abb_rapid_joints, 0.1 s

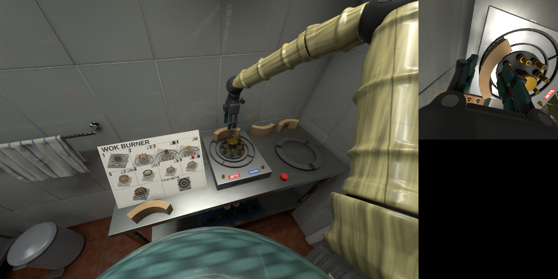R joints 133 26 25 98 -47 -52 118, 782 -242 168, 0 0 -100, -100 -10 0, 51. Torso joints 676. Base. Camera 131 -12 679, 72 -11 -69, -16 -99 0
MoveAbsJ [133.2,26.4,25.0,97.9,-47.4,-52.0,117.8], vmax, fine, tool0;
g_MoveTo 51.2;
Set_torso [676.3];
Set_base [0.0,0.0,0.0];

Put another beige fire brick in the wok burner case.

MoveAbsJ [133.4,29.9,23.2,95.9,-48.0,-53.5,114.7], vmax, fine, tool0;
